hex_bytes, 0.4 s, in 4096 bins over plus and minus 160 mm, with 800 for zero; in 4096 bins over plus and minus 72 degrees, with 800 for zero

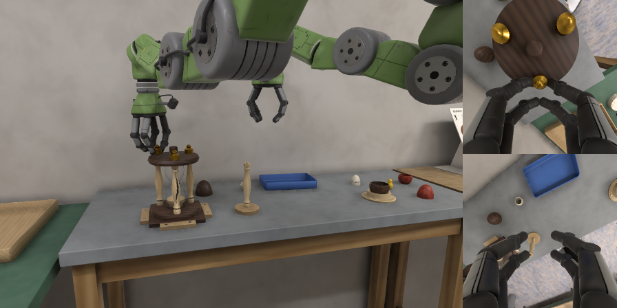R 108 72 919, 0 100 0, 96 0 -29, 37, tips 18 -27 147, 18 26 147, -18 26 147, -18 -26 147. L -221 147 825, 0 100 0, -44 0 -90, 18, tips 18 17 146, 18 -17 147, -18 -6 143, -18 6 143. Base. Camera 334, 0 20 98, 100 1 0

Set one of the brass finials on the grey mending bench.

800800800800800800B5080080080080080080080080080080080080084E8AF7F48027FE28DF90800800800800800800800800800800800800800800800
